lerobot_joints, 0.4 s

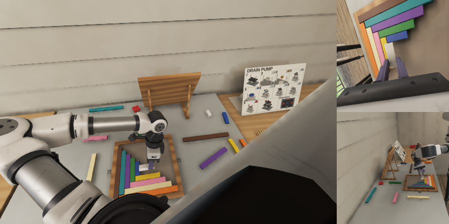R joints -32 100 106 136 82 87 15, 477 -112 71, -16 30 -94, 88 -39 -28, 21. Torso joints 666. Base. Camera 237 -44 658, 57 -38 -73, -56 -83 0
{"j1.pos": -32.1, "j2.pos": 99.6, "j3.pos": 106.4, "j4.pos": 136.4, "j5.pos": 82.0, "j6.pos": 86.8, "j7.pos": 14.6, "grip.pos": 19, "t1.pos": 666.2, "forward.pos": 0.0, "left.pos": 0.0, "turn_left.pos": 0.0}

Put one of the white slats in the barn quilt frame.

{"j1.pos": -31.1, "j2.pos": 98.9, "j3.pos": 107.6, "j4.pos": 135.7, "j5.pos": 83.0, "j6.pos": 86.4, "j7.pos": 14.2, "grip.pos": 11, "t1.pos": 666.1, "forward.pos": -0.2, "left.pos": -0.4, "turn_left.pos": 0.0}
